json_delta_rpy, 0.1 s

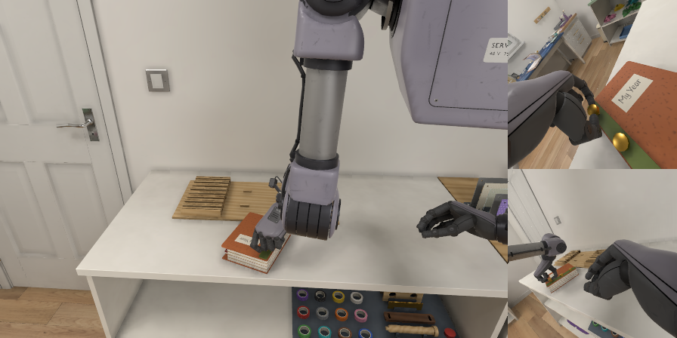R 212 -17 194, -19 83 -53, 92 34 20, 4, tips 15 37 125, 21 57 125, 5 57 125, -12 57 122, -30 58 110. L 205 358 62, 0 0 -100, 87 -49 0, 7, tips 16 -30 108, 22 -59 109, 5 -45 63, -12 -43 56, -28 -40 51. Base. Camera -503 195 690, 85 24 -46, 26 -97 -2

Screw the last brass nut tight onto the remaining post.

{"left": {"position": {"x": 0.2, "y": -0.2, "z": -0.7}, "grip": 0.00}}
